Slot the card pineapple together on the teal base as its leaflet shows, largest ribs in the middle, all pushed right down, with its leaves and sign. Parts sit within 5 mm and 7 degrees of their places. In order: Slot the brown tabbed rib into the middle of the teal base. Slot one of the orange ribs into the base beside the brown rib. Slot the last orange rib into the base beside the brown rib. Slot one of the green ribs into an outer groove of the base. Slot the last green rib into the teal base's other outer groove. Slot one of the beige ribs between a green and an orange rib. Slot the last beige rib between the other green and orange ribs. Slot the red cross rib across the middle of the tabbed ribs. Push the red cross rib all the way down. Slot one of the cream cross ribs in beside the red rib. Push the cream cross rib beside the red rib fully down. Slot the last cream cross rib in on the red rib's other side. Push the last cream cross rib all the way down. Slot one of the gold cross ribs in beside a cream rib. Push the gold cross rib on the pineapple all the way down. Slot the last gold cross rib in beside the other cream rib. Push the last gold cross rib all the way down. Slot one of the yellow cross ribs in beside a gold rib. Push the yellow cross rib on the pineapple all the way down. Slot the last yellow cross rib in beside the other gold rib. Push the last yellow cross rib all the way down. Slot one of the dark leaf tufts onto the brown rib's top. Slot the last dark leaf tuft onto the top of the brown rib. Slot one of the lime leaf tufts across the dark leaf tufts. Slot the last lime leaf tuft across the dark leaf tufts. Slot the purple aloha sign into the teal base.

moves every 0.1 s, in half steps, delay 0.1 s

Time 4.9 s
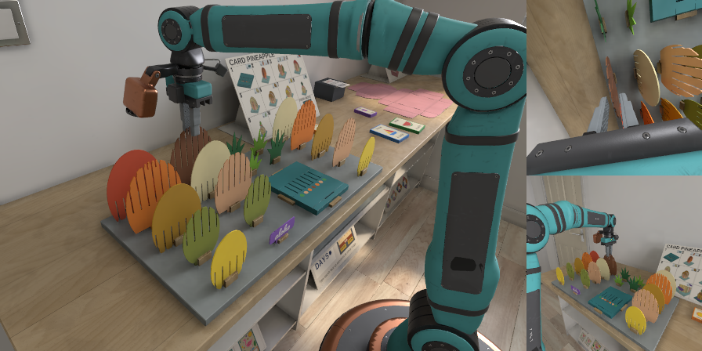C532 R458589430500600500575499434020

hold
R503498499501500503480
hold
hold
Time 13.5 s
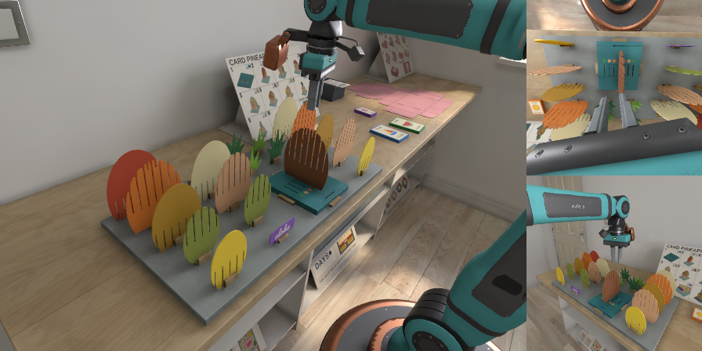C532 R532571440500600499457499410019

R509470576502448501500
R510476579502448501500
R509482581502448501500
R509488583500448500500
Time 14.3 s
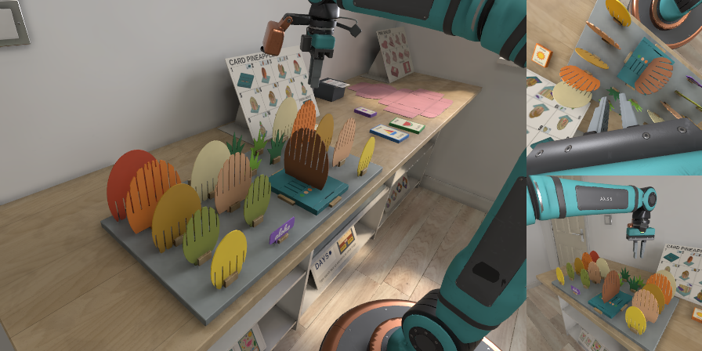C532 R535565466500600499514499401019

R509514581502448501500
R510520579502448501500
R509526576500448500500
R508534574500448500500
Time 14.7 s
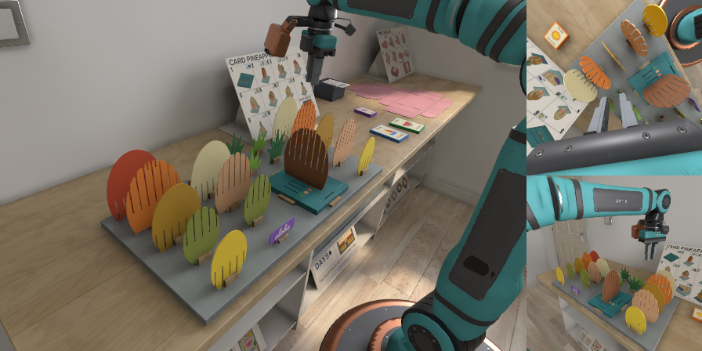C532 R536568479499600500541500409019

R506542567501450498500
R506550556503452499500
R506552541502456501500
R503548525502464501500
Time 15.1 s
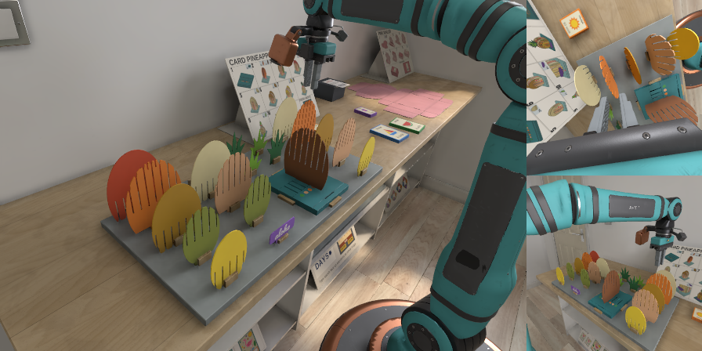C532 R537575489500600500564500423019

R504538512500474500500
R502528505500484500500
R501518503
R500508500500496500500
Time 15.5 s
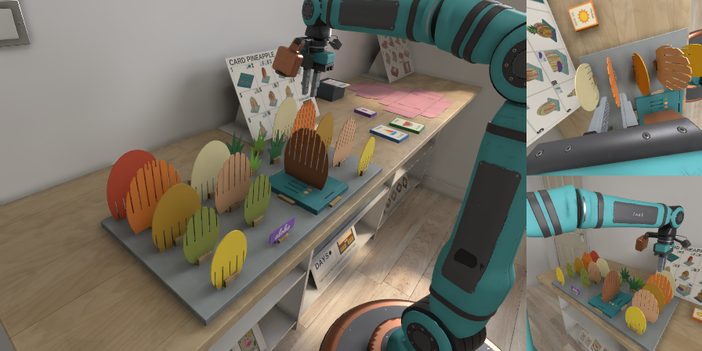C532 R537581492500600500575500433019

hold
hold
hold
R501514498
R501528498
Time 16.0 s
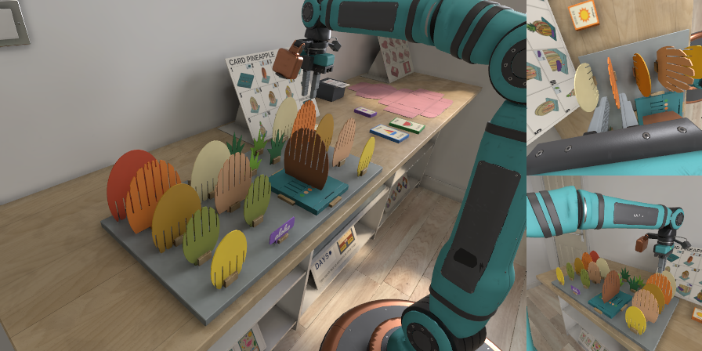C532 R537582492500600500575500434019

R501538498
R501538498
R501530498
R501520498
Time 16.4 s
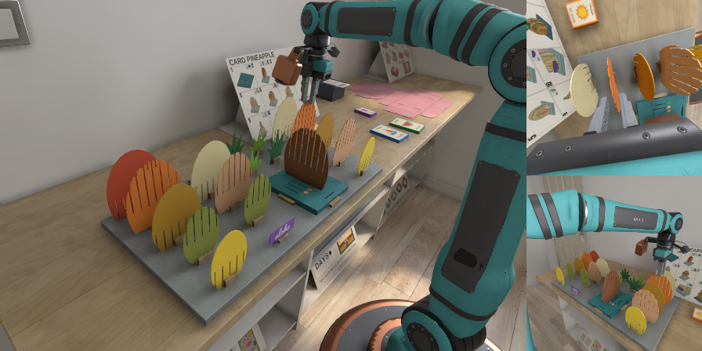C532 R537588492500600500575500434019

hold
hold
hold
R501498498500500500480
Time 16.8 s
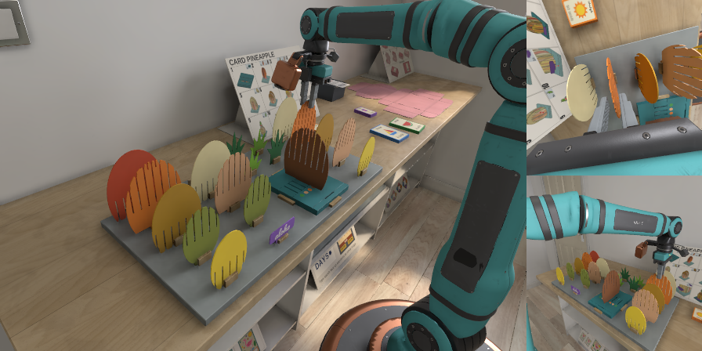C532 R537590492500600500575500434019

hold
hold
hold
R501486498
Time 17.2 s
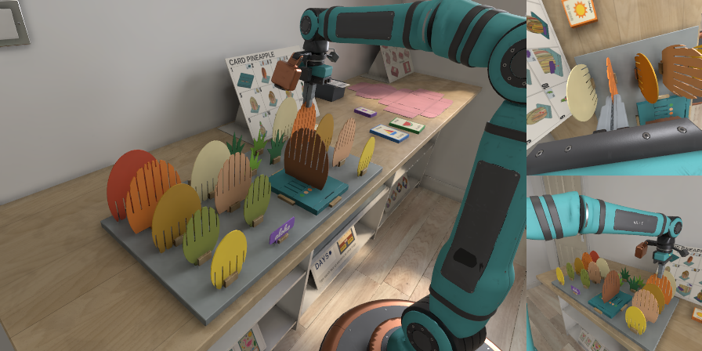C532 R537590492500600500575500434001

R501462498
R501438496500506500500
R501422496500516500500
R501410492500528500500
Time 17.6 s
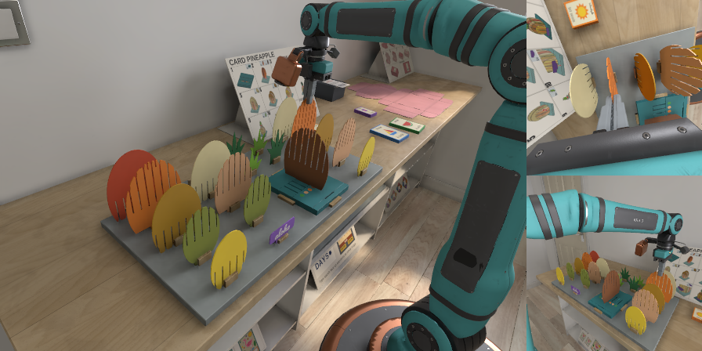C532 R537584492500600500574500433001

R501400486500538500500
R500392478500544500500
R501390470500548500500
R500390461500550500500
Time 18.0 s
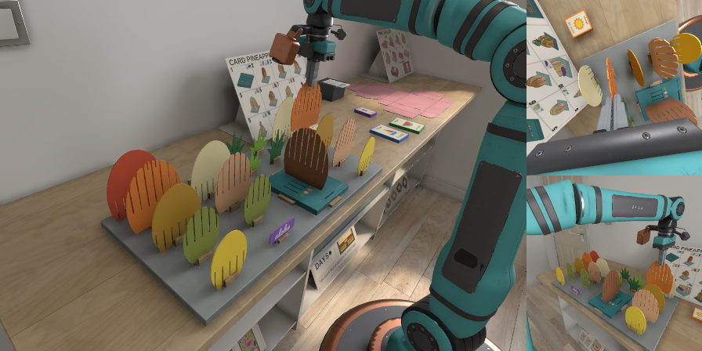C532 R537571490500600500562500422001

R500394455500550500500
R500396446500550500500
R500398440500550500500
R499402435500550500500
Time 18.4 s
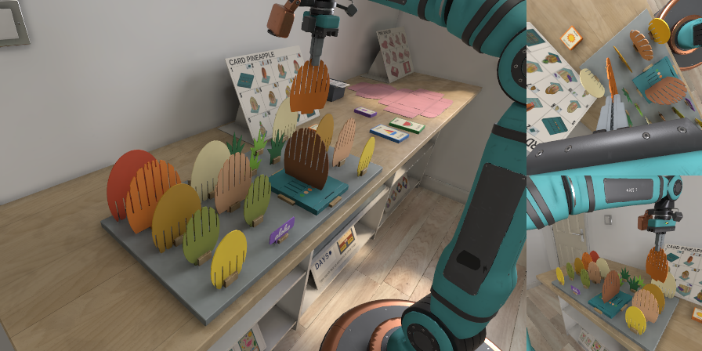C532 R537553483500600500535500407001

R499406431500550500500
R499412425500550500500
R500416418500552500500
R500422412500552500500
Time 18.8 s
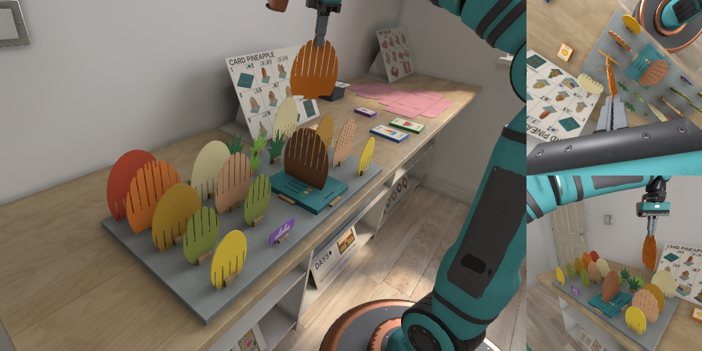C532 R536540474500600500512500401001

R500430408500550500500
R500442401500550500500
R498454394500550500500
R499478392500550500500
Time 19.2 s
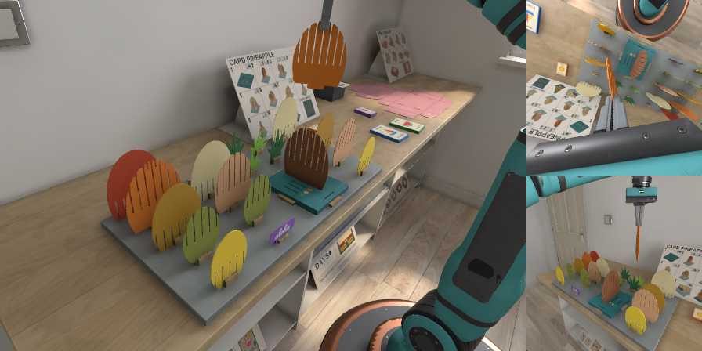C532 R536529460500600500484500401001

R498506394499550502500
R500538408499550502500
R499566425499550502500
R501590449500548500500
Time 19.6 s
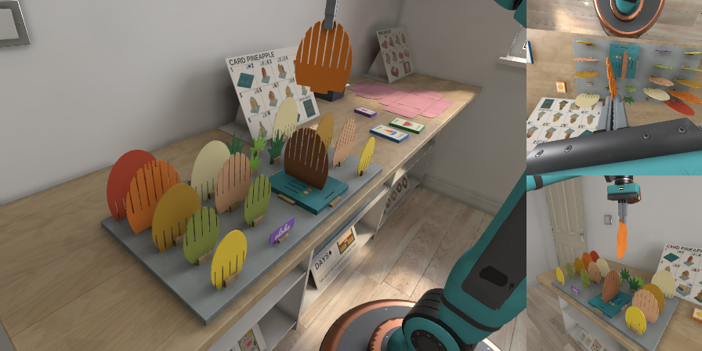C532 R535528444500600500458500409001

R500608468500542500500
R500620483500532500500
R501630492
R502636494
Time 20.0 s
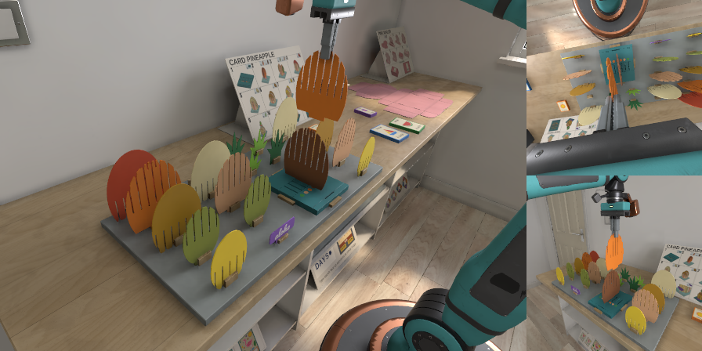C532 R535547437500600500436500423001

R501640496
R501636496
R503624497
R503606497
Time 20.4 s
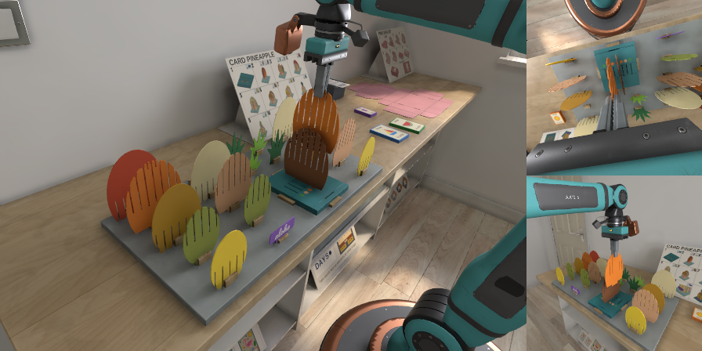C532 R535566437500600500434500424001

R503584499
R501560498
R501538498
R501522498
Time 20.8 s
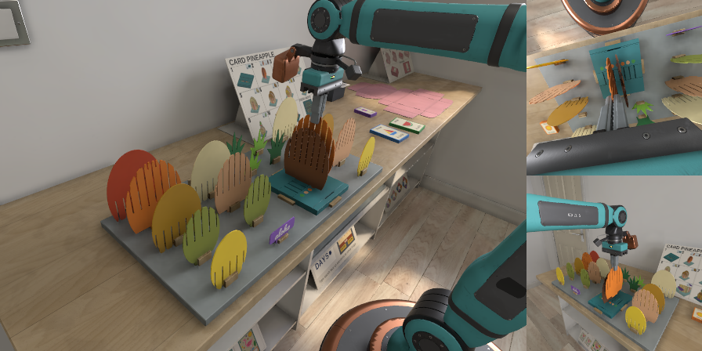C532 R535581437500600500435500424001

hold
hold
hold
hold
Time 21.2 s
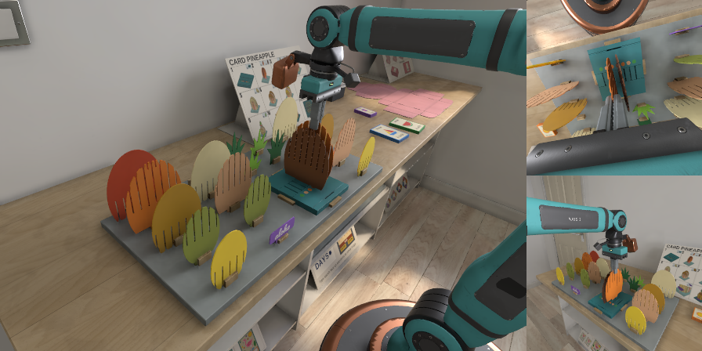C532 R535584437500600500435500424001

hold
R501502498
R501506498
R501508498
R501508498
R501508498
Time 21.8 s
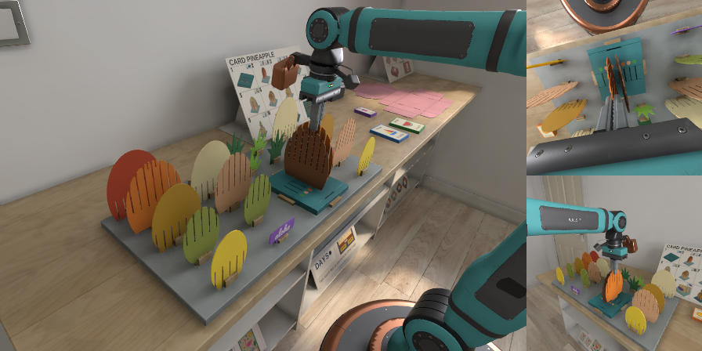C532 R535585437500600500435500424001

R501510498
R501510498
R503512499
R503510499
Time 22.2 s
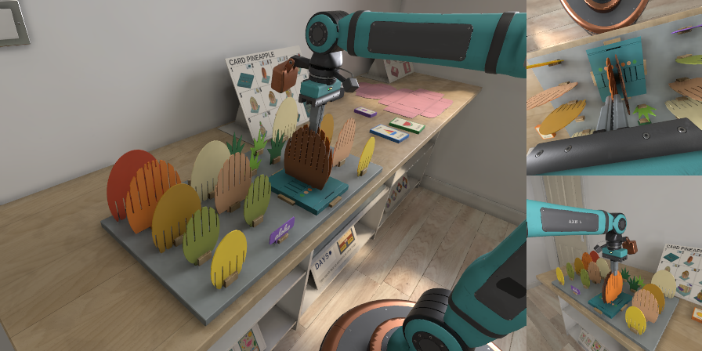C532 R535587437500600500435500424001

R503510499
hold
hold
hold
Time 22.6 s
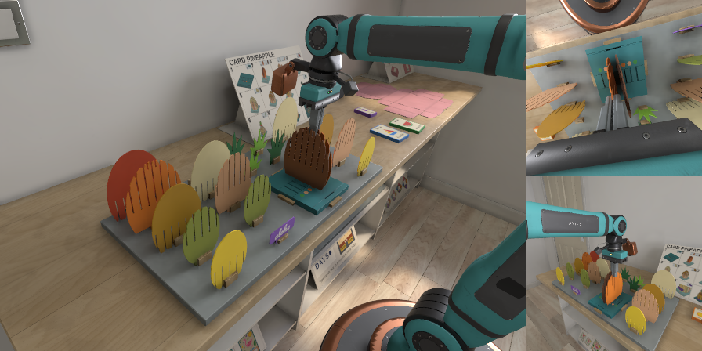C532 R535589437500600500435500424001

R501500498500500500510
R501500498500500500506
hold
hold
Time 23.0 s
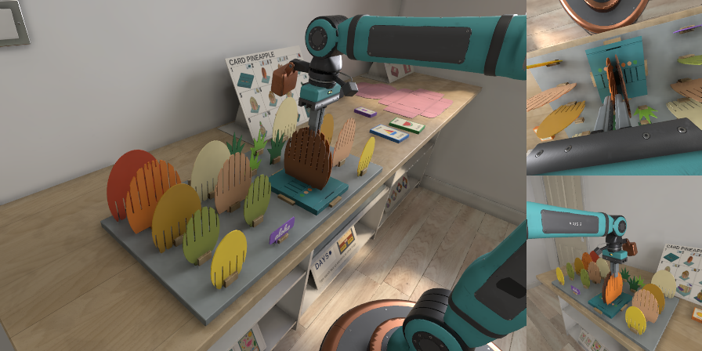C532 R535589437500600500435500424005

R501484498
R501458498
R495434496500496500500
R487418490500486500500
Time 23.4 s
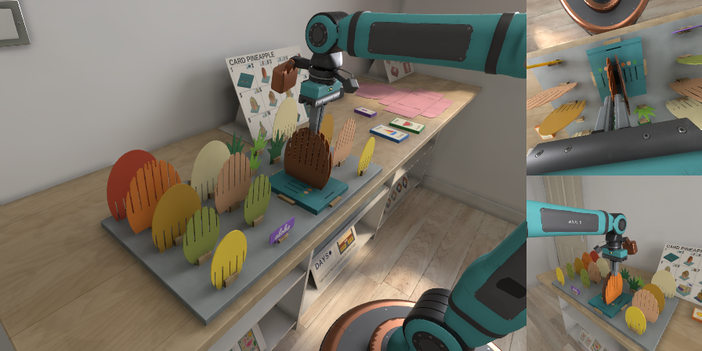C532 R534584437500600500435500424005

R467416479500472500500
R443422465500460500500
R420434452500454500515
R404448443500450500500
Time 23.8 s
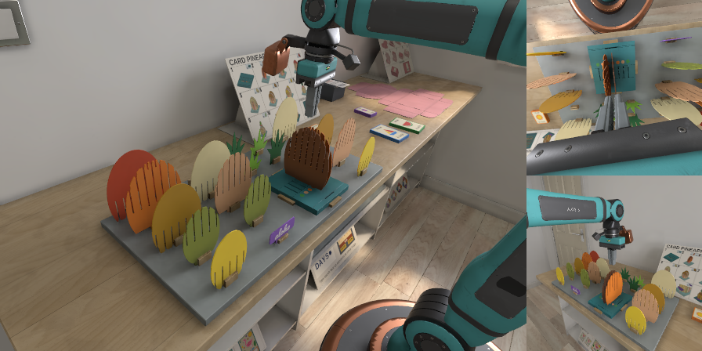C532 R529573433500600501447500415005

R396460436497448501500
R392470434497448501500
R391476434499448502500
R389482433499448502500
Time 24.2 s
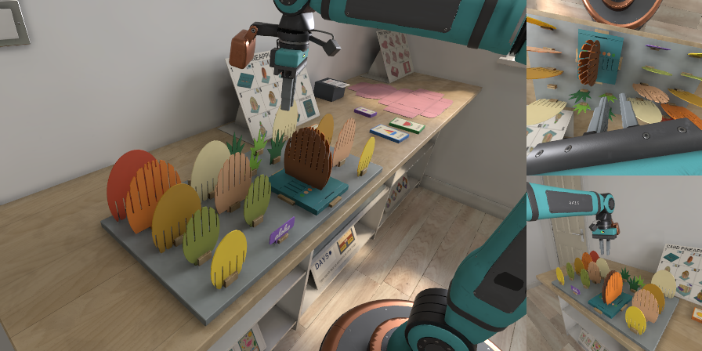C532 R512567424500600500472500404020

R389486433499448502500
R389490433498448499500
R389496433498448499500
R387500432500448500500
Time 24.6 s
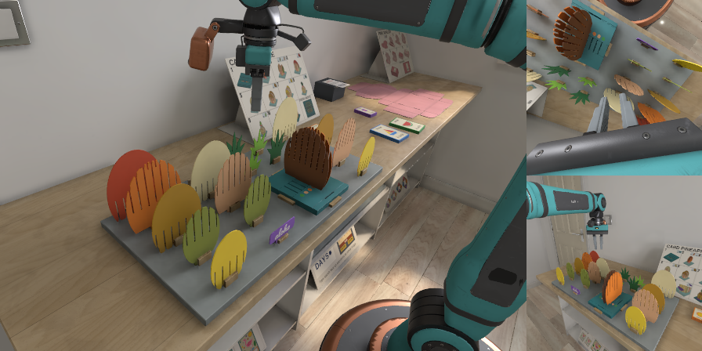C532 R495565415500600500500500400020

R387504432499448502500
R389506433499448502500
R389512433497448501500
R391516434497448501500
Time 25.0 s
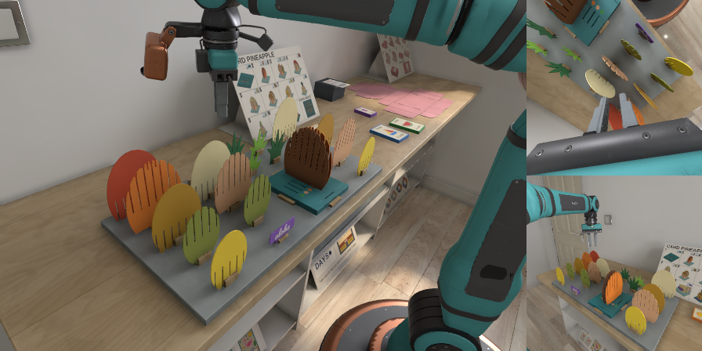C532 R477566404500600501528501404020

R391522434499448502500
R392528436499448502500
R399538439499450502500
R408548445499452502500
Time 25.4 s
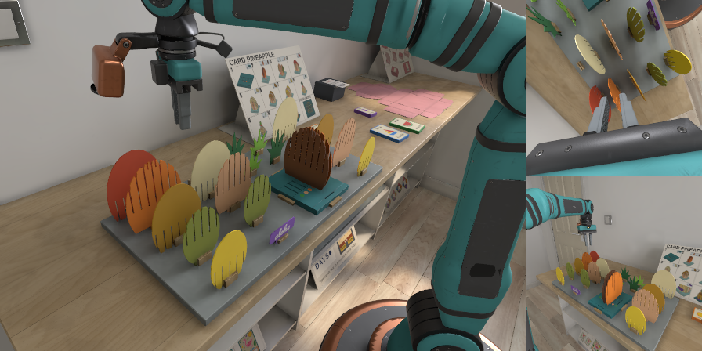C532 R459569395500600500554500416020

R426552454499458502500
R448554467500464500500
R469546479500474500500
R487534490
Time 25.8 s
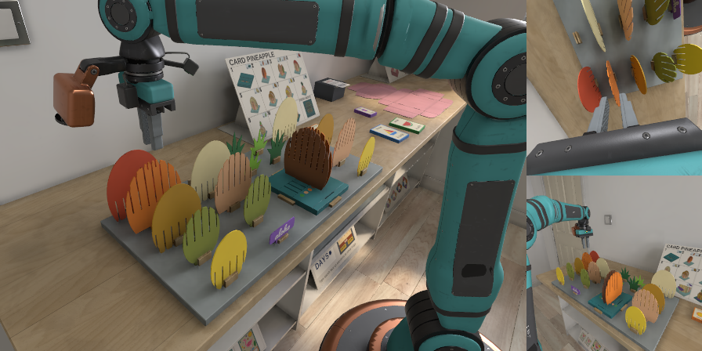C532 R447578388500600500572500430020

R495520496499492502500
R501508498
hold
hold
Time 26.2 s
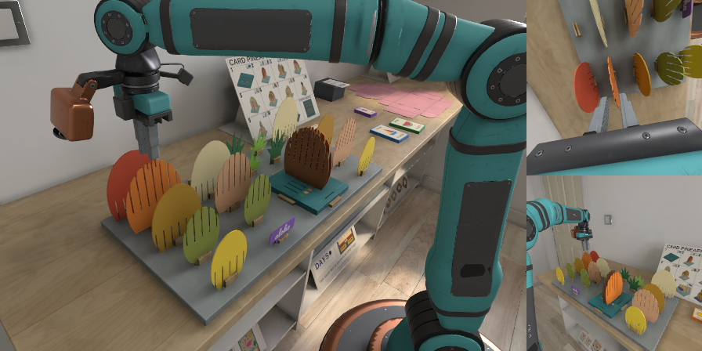C532 R446582387500600500575500434020

hold
R503512499
R503528499
R503540499
R503540499
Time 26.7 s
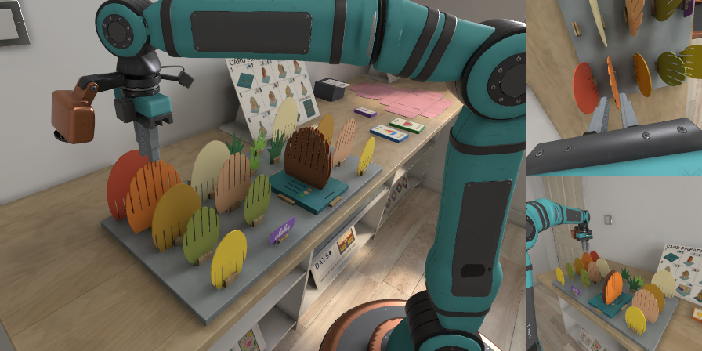C532 R446585387499600500575500434020

R503530499
R504520500
R503510499500500500500
hold
